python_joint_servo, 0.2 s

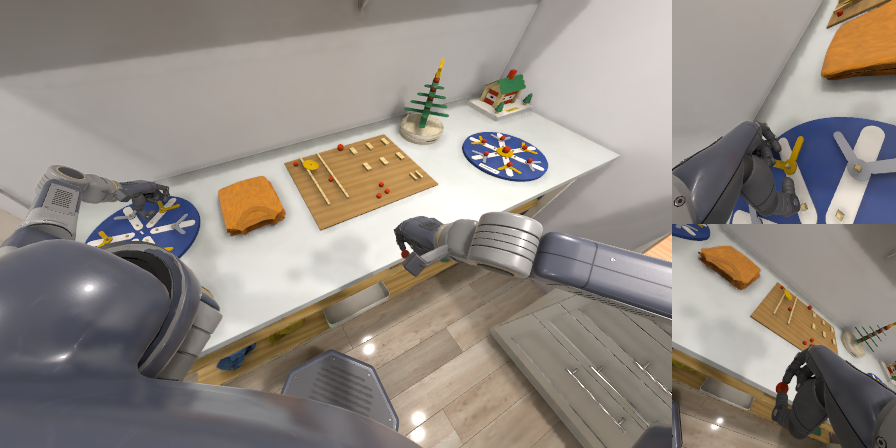R joints 41 93 -94 123 62 -59 52, 392 -38 133, 0 0 -100, 77 64 0, 5, tips 18 32 107, 18 60 108, 6 46 63, -10 43 56, -22 42 51. L joints 90 75 -83 34 108 -59 -61, 360 733 24, 1 0 -100, -99 -11 -1, 25, tips 16 -19 106, 16 -75 107, 6 -44 74, -10 -40 66, -22 -39 60. Torso joints 581. Base. Head 20 53. Camera 102 27 583, 56 20 -80, 34 -94 0
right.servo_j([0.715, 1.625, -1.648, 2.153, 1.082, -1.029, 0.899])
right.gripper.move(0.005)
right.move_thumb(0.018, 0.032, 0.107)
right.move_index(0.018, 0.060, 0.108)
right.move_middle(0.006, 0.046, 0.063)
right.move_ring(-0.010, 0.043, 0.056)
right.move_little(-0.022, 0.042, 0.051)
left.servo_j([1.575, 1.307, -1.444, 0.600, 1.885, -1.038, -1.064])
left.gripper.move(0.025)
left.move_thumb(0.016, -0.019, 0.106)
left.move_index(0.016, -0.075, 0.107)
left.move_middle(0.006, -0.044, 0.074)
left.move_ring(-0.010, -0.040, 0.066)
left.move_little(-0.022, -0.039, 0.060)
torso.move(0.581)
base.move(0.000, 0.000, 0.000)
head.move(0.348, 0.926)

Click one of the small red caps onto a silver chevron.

right.gripper.move(0.000)
right.move_thumb(0.017, 0.035, 0.104)
right.move_index(0.019, 0.054, 0.105)
right.move_middle(0.006, 0.045, 0.063)
right.move_ring(-0.010, 0.043, 0.055)
right.move_little(-0.021, 0.041, 0.051)
left.servo_j([1.588, 1.333, -1.450, 0.674, 1.862, -1.036, -0.981])
left.move_index(0.016, -0.075, 0.108)
left.move_ring(-0.010, -0.040, 0.065)
left.move_little(-0.021, -0.039, 0.060)
head.move(0.345, 0.926)
